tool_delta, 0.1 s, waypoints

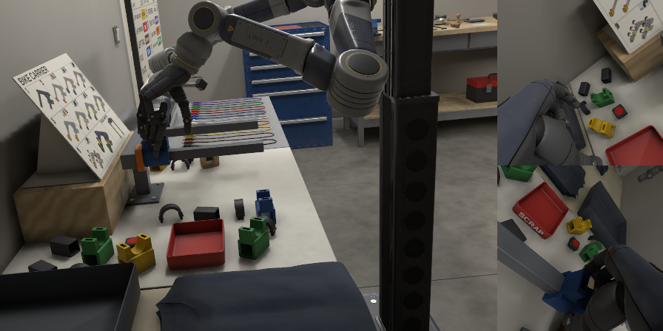R -266 393 1265, -23 97 -4, 2 -3 -100, 31, tips 14 14 124, 15 76 126, 6 44 64, -10 43 56, -22 41 51. L -194 276 1022, 0 100 0, 100 0 5, 51, tips 15 -2 125, 15 -92 126, 6 -44 74, -10 -40 66, -21 -39 60. Base. Camera 560, -3 34 94, 100 8 0

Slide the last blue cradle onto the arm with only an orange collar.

R500500500501499499508t500496500i500507500m500499505r500498506l500499504 L500500500499500500501t501500500i500500500m500500500r500500500l501500500 B500501500
